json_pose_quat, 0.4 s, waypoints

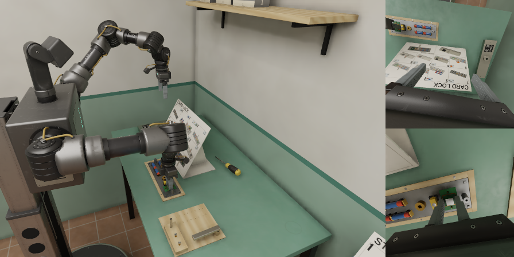R 475 -27 32, 0 0 -100, 10 -99 0, 26. L 538 335 364, 0 0 -100, 0 100 0, 110. Base. Camera 272 -991 874, 28 83 -48, 95 -31 1
{"right": {"position": [0.475, -0.027, 0.032], "rotation": [0.001, 0.999, 0.052, -0.001], "gripper": 0.026}, "left": {"position": [0.538, 0.335, 0.364], "rotation": [0.000, 0.000, -1.000, 0.000], "gripper": 0.110}, "base": [0.000, 0.000, 0.000]}

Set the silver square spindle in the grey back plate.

{"right": {"position": [0.467, -0.063, 0.087], "rotation": [0.001, 0.999, 0.052, 0.000], "gripper": 0.022}}
